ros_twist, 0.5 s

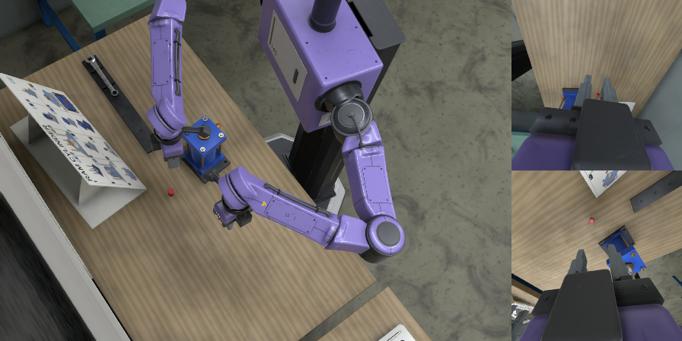R 478 86 231, -1 0 -100, -14 -99 1, 42. L 402 320 261, 0 0 -100, 98 17 0, 22. Base. Camera 667 755 1688, -24 -34 -91, -91 40 9

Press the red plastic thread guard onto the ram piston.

right_twist: {linear: {x: 0.011, y: 0.007, z: -0.181}, angular: {x: 0.00, y: 0.00, z: -0.01}}
right_gripper: {position: 0.042}
left_twist: {linear: {x: 0.000, y: 0.000, z: 0.000}, angular: {x: 0.00, y: 0.00, z: 0.00}}
left_gripper: {position: 0.022}
cmd_vel: {linear: {x: 0.000, y: 0.000}, angular: {z: 0.000}}
